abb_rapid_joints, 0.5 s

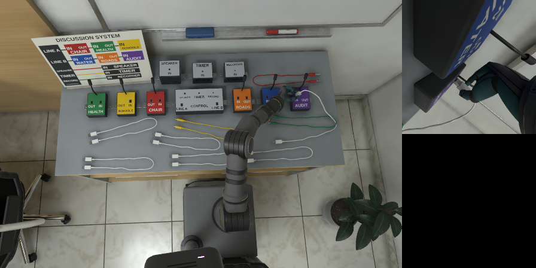R joints -2 57 -30 93 43 -34 -87, 572 -335 67, 3 -97 -25, 99 6 -9, 5, tips 13 27 104, 13 52 105, 5 37 55. Torso joints 474. Base. Camera 113 136 1280, 23 -2 -97, -4 -100 2
MoveAbsJ [-1.7,57.2,-30.2,92.9,42.8,-34.4,-87.1], vmax, fine, tool0;
g_MoveTo 5.2;
Set_thumb [13.4,26.6,103.9];
Set_index [13.1,51.7,105.0];
Set_middle [5.2,37.1,55.2];
Set_torso [473.8];
Set_base [0.0,0.0,0.0];

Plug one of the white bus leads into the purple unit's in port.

MoveAbsJ [-3.0,60.6,-30.3,93.6,43.2,-44.4,-84.1], vmax, fine, tool0;
g_MoveTo 0.0;
Set_thumb [13.7,30.5,103.0];
Set_index [13.7,46.8,103.3];
Set_middle [5.2,37.1,55.0];
Set_base [0.0,0.2,0.0];
